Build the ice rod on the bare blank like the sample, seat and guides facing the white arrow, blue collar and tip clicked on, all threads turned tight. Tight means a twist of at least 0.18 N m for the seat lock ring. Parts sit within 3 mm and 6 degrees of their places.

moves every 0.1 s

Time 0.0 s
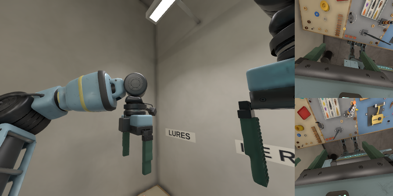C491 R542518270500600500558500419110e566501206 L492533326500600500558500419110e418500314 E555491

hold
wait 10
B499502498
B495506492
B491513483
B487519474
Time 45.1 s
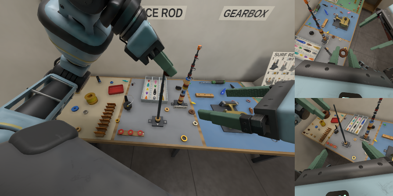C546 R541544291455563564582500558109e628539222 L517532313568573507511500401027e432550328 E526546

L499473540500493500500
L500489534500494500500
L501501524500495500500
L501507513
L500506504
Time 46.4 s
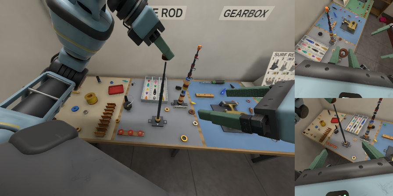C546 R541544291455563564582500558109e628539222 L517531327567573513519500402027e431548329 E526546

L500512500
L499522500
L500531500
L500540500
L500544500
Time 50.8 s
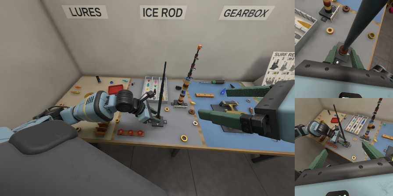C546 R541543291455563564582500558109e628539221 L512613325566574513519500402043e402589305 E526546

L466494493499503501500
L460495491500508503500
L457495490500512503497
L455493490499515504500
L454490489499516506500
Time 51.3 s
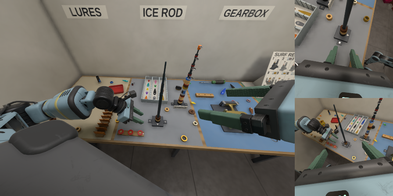C546 R541543291455563564582500558109e628539222 L491610320564577503504500400040e382573299 E526546

L453488487500517506500
L453490484500517506500
L454494482501517506500
L461500482501514505500
L471506484501511503500
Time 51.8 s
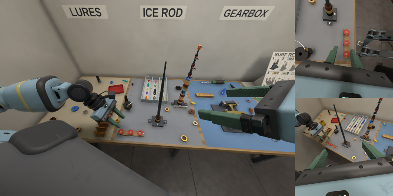C546 R541543291455563564582500558109e628539222 L469606313555583487477501403040e367549290 E526546

L483510488500508502500
L493509494
L499506498
L500503500
hold
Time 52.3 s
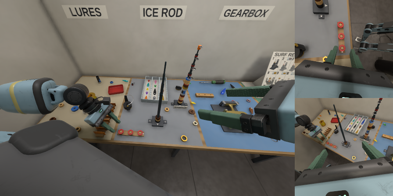C546 R541543291455563564582500558109e628539222 L463610309552584483468500405040e366545289 E526546

hold
hold
hold
L502502500499500498500
L504506500499500496500
L506511499498500493500
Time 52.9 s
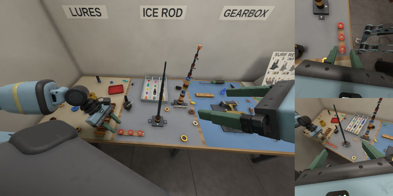C546 R541543291455563564582500558109e628539222 L464611309555582482468500405040e366545289 E526546

L508515499497500490500
L508519499497500491500
L507520499498500493500
L505515499
L503509499499500499500
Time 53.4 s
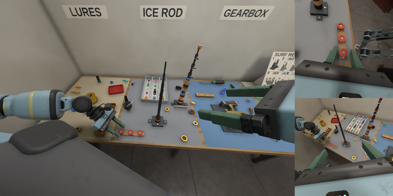C546 R541543291455563564582500558109e628539221 L467620308564573478468500405040e367551289 E526546

hold
L500501500
hold
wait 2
L500500500500500500484
hold
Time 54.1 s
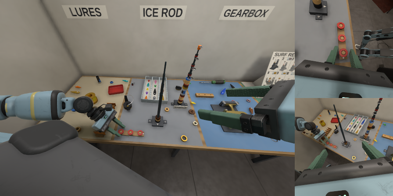C546 R541543291455563564582500558109e628539222 L467621308564573478468500405030e367553289 E526546

hold
hold
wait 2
L500496500
L500489500
L502477501
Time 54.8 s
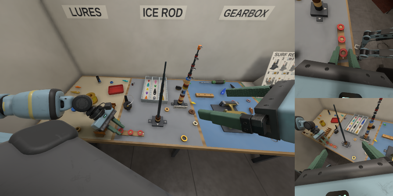C546 R541543291455563564582500558109e628539221 L468617308564573478468500405027e367551289 E526546

L506463503500499500500
L509454505500498500500
L513450508500496500500
L515448510500494500500
L516448510500493500500
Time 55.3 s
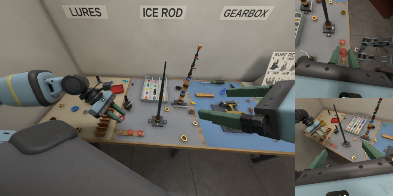C546 R541543291455563564582500558109e628539222 L474592312565574483475500403027e367547290 E526546

L516449510500492499500e510508512
L517449510500491499500e514511517
L518450509500491500500e519515523
L519450509500491500500
L521450510500490500500
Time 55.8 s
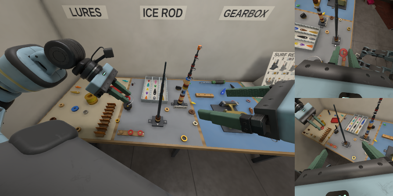C546 R541544291455563564582500558109e628539222 L482567317567574493490500401027e376554301 E526546

L523452509500490500500
L526452509500491500500
L528454509500491500500
L531457509500491499500
L534459508500491499500
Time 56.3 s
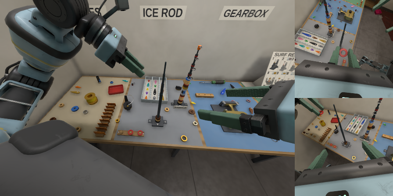C546 R541544291455563564582500558109e628539222 L498540323568573506509500400027e400551320 E526546

L538463508500492500500
L540470509500493500500
L536481508500494500500
L527494505501496499500
L516502503501498499500
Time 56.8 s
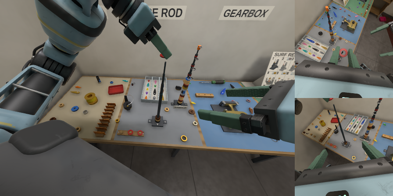C546 R541544291455563564582500558109e628539222 L516530326566574513519500402027e423541328 E526546

L506505502
L501504501
L500503500
hold
hold
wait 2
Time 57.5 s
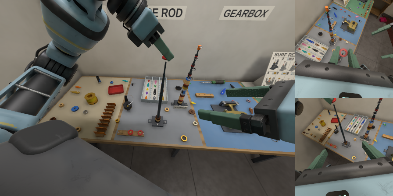C546 R541544291455563564582500558109e628539221 L517531327567573513519500402027e424542328 E526546

L499502500
L499505500
L500508500
L500512500
L500522500e490512498
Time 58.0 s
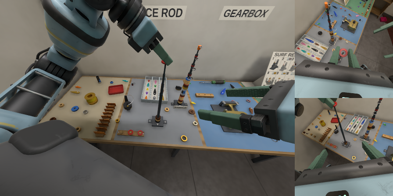C546 R541544291455563564582500558109e628539222 L517536327567573513519500402027e422544328 E526546

L500532500e487515496
L499540500e486522495
L500543500e486525494
L500545500
L500540500
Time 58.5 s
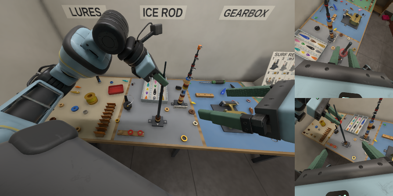C546 R541543291455563564582500558109e628539221 L517555326567573513519500402027e415555325 E526546

L499533500
L499523500
L500514500
L500507500
L500503500
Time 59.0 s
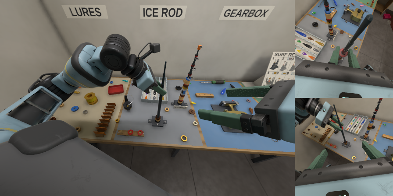C546 R541543291455563564582500558109e628539222 L516567326567573513519500402027e412561322 E526546

hold
hold
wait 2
L501500500499500499500
hold
L501504500
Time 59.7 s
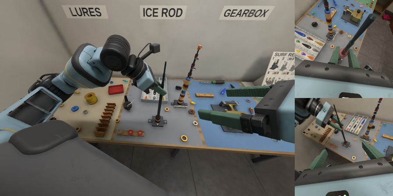C546 R541543291455563564582500558109e628539222 L517567326567573513519499402027e411562322 E526546

L501509500
L500519500
L500529500
L500538500
L500544501
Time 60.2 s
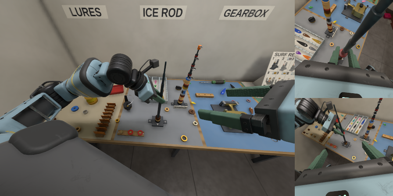C546 R541543291455563564582500558109e628539222 L517581326567573513519499402027e409568319 E526546

L500548501
L500548500
L499546500e491516488
L499544501e493514489
L499536501e496512491
